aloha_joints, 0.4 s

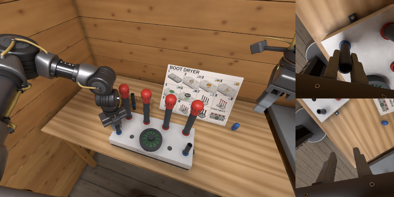R joints 144 38 -119 126 -73 38 -65, 409 -270 423, 0 -1 -100, 84 -54 0, 34. L joints 96 30 -115 118 -68 -5 37, 444 211 132, 0 0 -100, 66 -75 0, 21. Torso joints 818. Base. Camera 129 11 694, 68 10 -73, 14 -99 0
[1.683, 0.520, -2.015, 2.056, -1.180, -0.090, 0.652, 0.19, 2.518, 0.666, -2.072, 2.193, -1.267, 0.656, -1.133, 0.31, 0.818, 0.000, 0.000, 0.000]

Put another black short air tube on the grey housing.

[1.683, 0.520, -2.015, 2.057, -1.180, -0.091, 0.652, 0.31, 2.519, 0.666, -2.072, 2.192, -1.268, 0.657, -1.133, 0.31, 0.818, 0.000, 0.000, 0.000]
